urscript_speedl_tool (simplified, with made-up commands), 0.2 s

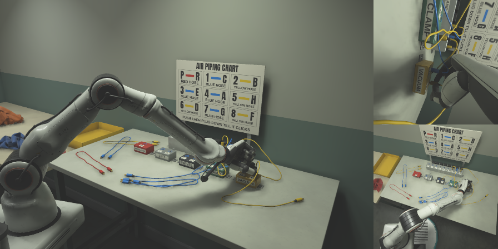R 307 534 1057, 88 47 -6, 10 -5 99, 0, tips 23 53 155, 26 79 157, 9 64 89, -15 61 79, -31 60 72. Base. Camera 596, 0 30 95, 100 -1 0

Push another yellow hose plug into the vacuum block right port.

speedl(in_tool([0.013, -0.002, 0.006, 0.00, 0.00, 0.00]), a=5)
rq_move(255)
set_thumb([0.000, 0.000, 0.000])
set_index([0.000, 0.000, 0.000])
set_middle([0.000, 0.000, 0.000])
set_ring([0.000, 0.000, 0.000])
set_little([0.000, 0.000, 0.000])
set_base([0.000, 0.000, 0.00])
